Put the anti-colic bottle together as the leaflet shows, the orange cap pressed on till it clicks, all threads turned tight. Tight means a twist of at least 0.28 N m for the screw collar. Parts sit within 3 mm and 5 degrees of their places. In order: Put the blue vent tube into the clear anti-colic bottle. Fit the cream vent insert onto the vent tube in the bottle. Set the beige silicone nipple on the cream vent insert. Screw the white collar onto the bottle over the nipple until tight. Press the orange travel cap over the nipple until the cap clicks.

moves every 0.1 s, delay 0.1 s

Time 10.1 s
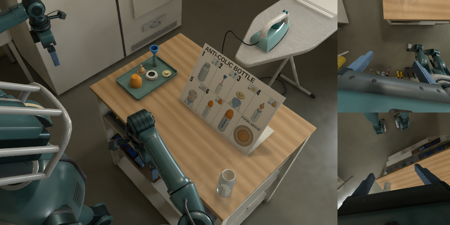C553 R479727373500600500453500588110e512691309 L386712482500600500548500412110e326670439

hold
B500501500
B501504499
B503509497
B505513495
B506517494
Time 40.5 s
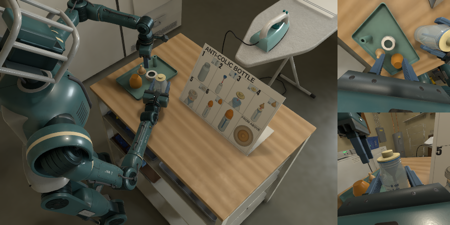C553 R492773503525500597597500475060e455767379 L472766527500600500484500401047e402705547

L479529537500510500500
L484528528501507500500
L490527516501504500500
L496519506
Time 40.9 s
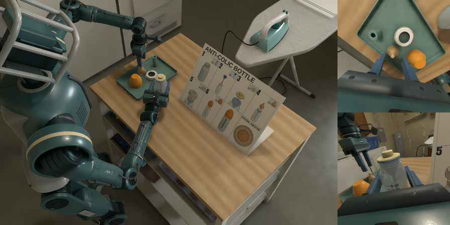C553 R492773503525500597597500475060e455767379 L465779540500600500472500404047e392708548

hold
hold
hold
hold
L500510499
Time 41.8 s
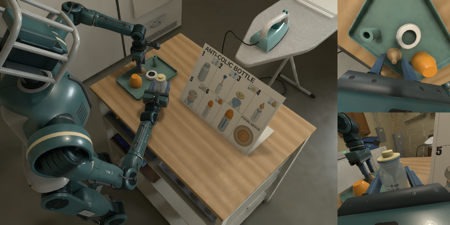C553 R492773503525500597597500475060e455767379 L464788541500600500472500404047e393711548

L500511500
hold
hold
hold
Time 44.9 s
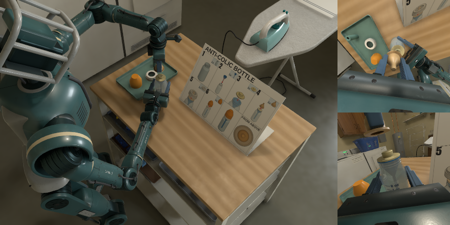C553 R492773503525500597597500475060e455767379 L488748499500600500509501400033e423701538

L502521496e501506499
L500520499
L500512500
hold
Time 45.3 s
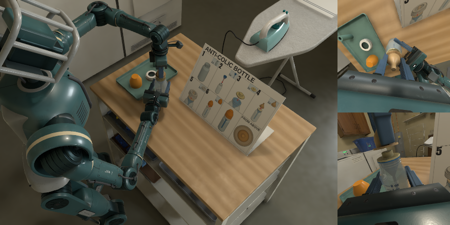C553 R492773503525500597597500475060e455767379 L489755497500600500510500401033e425704537

hold
hold
L499501500
L499503500
L499504501
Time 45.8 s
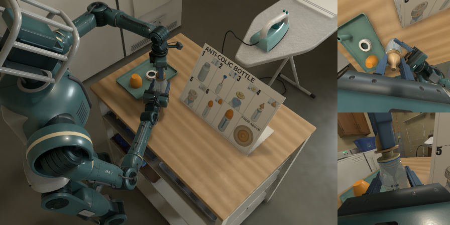C553 R492773503525500597597500475060e455767379 L489756497500600500510500401033e425704537

L500505501
L500505500
L500505499
L500504499
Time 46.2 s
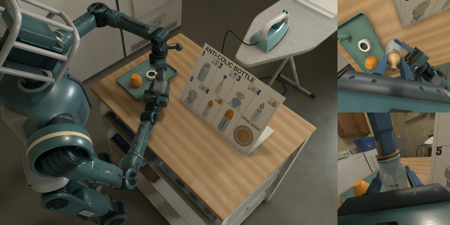C553 R492773503525500597597500475060e455767379 L489758497500600500510500401033e425705537

L500504500
L500504500
hold
hold
L500500500
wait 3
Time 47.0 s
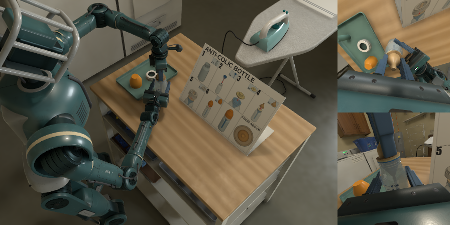C553 R492773503525500597597500475060e455767379 L489759497500600500510500401033e425705537

L500500500500500500510
L500500500500500500508
hold
hold
L500494500
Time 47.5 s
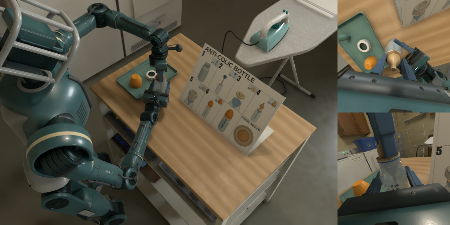C553 R492773503525500597597500475060e455767379 L489759497500600500510500401041e425705537

L500478500
L499465500500499500533
L497463502
L491476506500497500500
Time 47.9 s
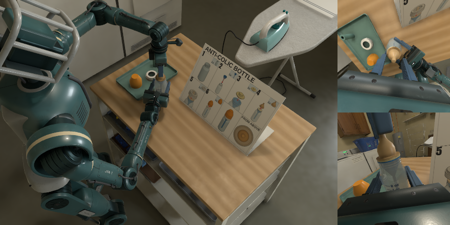C553 R492773503525500597597500475060e455767379 L488749497500600500511500401047e425702537

L480498512499494500500
L471517517499492500500
L466530521500491500500
L467535523501490501500
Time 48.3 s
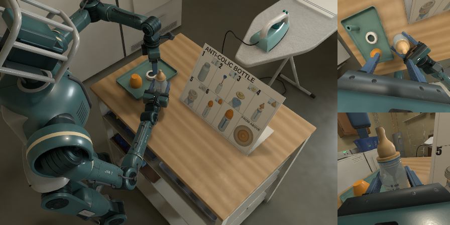C553 R492773503525500597597500475060e455767379 L478752504501600500521500402074e413703543

L475535526500490501500e467508511
L487535530500490500500e475506507
L500535535500490500500
L509535538500490500500
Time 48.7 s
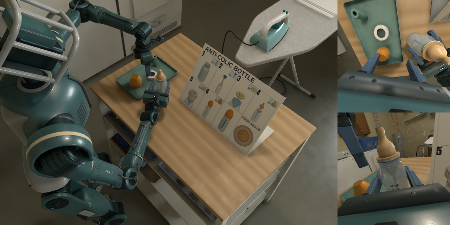C553 R492773503525500597597500475060e455766379 L472766516500600500536500407074e403707546

L514535539500490500500
L513534534501491500500
L508532523501494500500
L504526512
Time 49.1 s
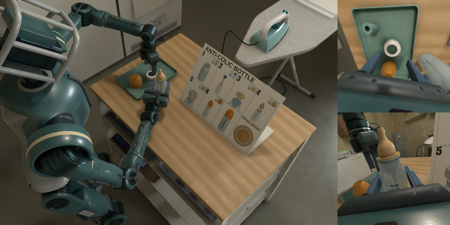C553 R492773503525500597597500475060e455766379 L477779529500600500546500411074e404710545

L502515504
hold
hold
hold
L500499500
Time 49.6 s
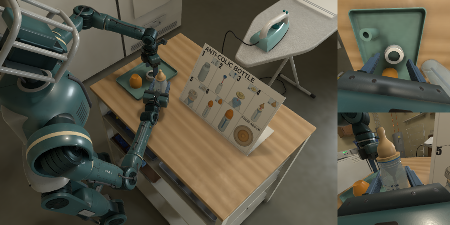C553 R492773503525500597597500475060e455766379 L477784531500600500547500412074e405713544

hold
L500499500
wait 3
L500513499
L499525499
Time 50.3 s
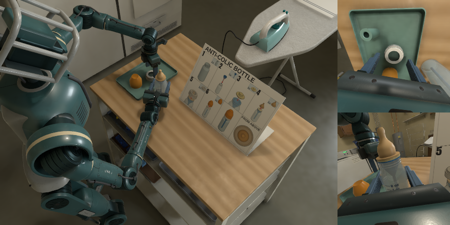C553 R492773503525500597597500475060e455766379 L478786531500600500547500412074e406714544

L499526499
L500516500
L500508500
hold
